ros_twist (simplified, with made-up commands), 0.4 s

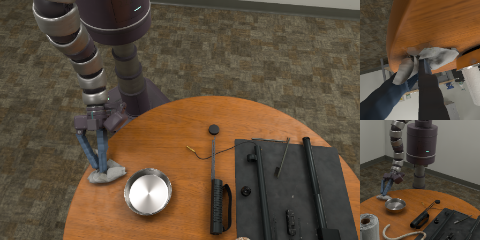R 497 -388 21, 68 -45 -58, 62 77 13, 2. Camera 908 -385 873, -40 33 -86, 62 79 1

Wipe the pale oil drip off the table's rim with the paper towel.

twist: {linear: {x: -0.031, y: 0.092, z: 0.001}, angular: {x: 0.01, y: 0.03, z: 0.09}}
gripper: {position: 0.000}
